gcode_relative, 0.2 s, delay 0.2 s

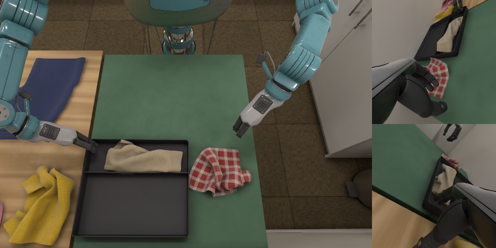R 547 -363 40, 0 0 -100, 30 95 0, 96, tips 15 -12 123, 22 106 124, 4 106 125. L 553 156 97, 0 0 -100, -67 74 0, 36, tips 15 -22 124, 21 -72 126, 4 -72 126. Base. Camera 782 -47 699, -38 4 -93, 10 100 1

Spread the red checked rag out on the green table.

T1 G91 G1 X-1.2 Y1.7 Z15.5 A0.0 B0.0 C-0.2 S96.0
T1 M100 (thumb) -0.1 4.1 0.8
T1 M100 (index) 0.3 -3.3 0.6
T2 G91 G1 X13.0 Y-5.6 Z-7.5 A0.0 B0.0 C-0.7 S35.9
